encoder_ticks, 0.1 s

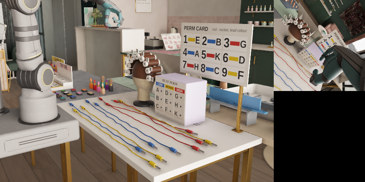R joints -36 -16 -16 95 -21 67 19, 420 65 440, 0 -10 -100, 100 2 0, 19, tips 13 17 91, 14 60 91, 5 37 62. Torso joints 579. Base. Camera -204 -1055 486, 53 81 -25, 83 -55 0
1641,1867,1869,3130,1806,2810,2264,19,13,17,91,14,60,91,5,37,62,579,0,0,2048

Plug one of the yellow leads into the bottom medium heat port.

1675,1801,1830,3283,1773,2712,2218,15,13,18,90,14,57,90,5,37,62,579,0,0,2048
